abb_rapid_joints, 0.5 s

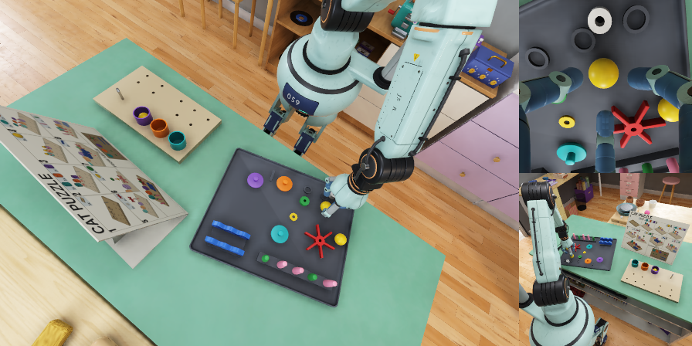R joints -37 34 110 -9 29 -11, 352 287 65, 0 1 -100, 58 82 1, 45, tips 0 -31 146, 26 15 146, -27 15 146. Torso joints 274. Base. Camera 697 154 688, -41 -13 -90, -57 81 14
MoveAbsJ [-36.9,34.0,110.4,-8.6,29.0,-10.6], vmax, fine, tool0;
g_MoveTo 45.2;
Set_thumb [0.0,-30.7,146.3];
Set_index [26.4,15.3,146.0];
Set_middle [-26.6,15.1,146.3];
Set_torso [273.8];
Set_base [0.0,0.0,0.0];

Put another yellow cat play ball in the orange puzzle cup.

MoveAbsJ [-36.7,37.5,109.8,-9.8,26.6,-9.6], vmax, fine, tool0;
g_MoveTo 40.9;
Set_thumb [0.0,-26.7,146.3];
Set_index [23.4,13.2,146.0];
Set_middle [-23.6,13.1,146.2];
